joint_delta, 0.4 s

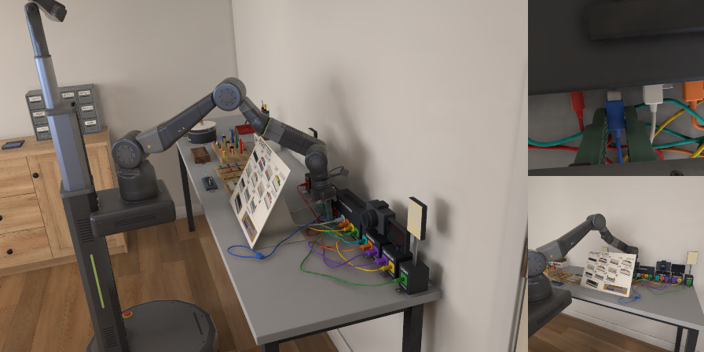R joints 28 70 47 5 53 -26, 672 -379 848, 17 -1 -99, -7 -100 0, 16. Torso joints 513. Base. Camera -18 -1761 1619, 29 88 -37, 94 -34 -7

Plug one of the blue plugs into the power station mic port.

R499498507501476494484
